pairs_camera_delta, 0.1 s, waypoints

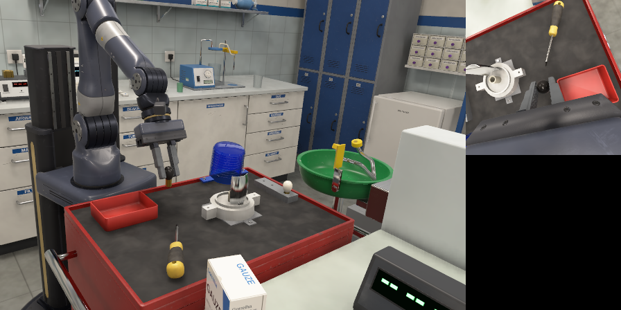R -151 42 945, 22 97 -8, -82 14 -55, 24. Camera 1358, 7 -94 -33

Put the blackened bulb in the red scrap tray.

position x=-86 y=+19 z=-15 rotation rx=-0.9 ry=+6.4 rz=+2.6 grip=-7
